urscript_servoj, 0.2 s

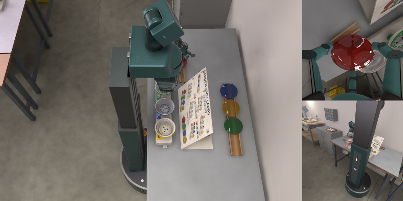R joints -85 16 94 -30 -89 -128, 164 407 166, -5 -4 -100, -89 -46 7, 106, tips 0 -62 152, 53 30 152, -53 31 152. Torso joints 828. Base. Camera 59 -723 1741, -3 47 -88, 100 2 -3
servoj([-1.4820, 0.2790, 1.6402, -0.5269, -1.5561, -2.2357])
rq_move(72)
set_thumb([0.000, -0.062, 0.152])
set_index([0.053, 0.030, 0.152])
set_middle([-0.053, 0.031, 0.152])
set_torso([0.828])
set_base([0.000, 0.000, 0.0000])

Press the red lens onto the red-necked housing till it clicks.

servoj([-1.6282, 0.1984, 1.7722, -0.5106, -1.5389, -2.3140])
rq_move(97)
set_thumb([0.000, -0.054, 0.152])
set_index([0.042, 0.024, 0.152])
set_middle([-0.042, 0.023, 0.152])
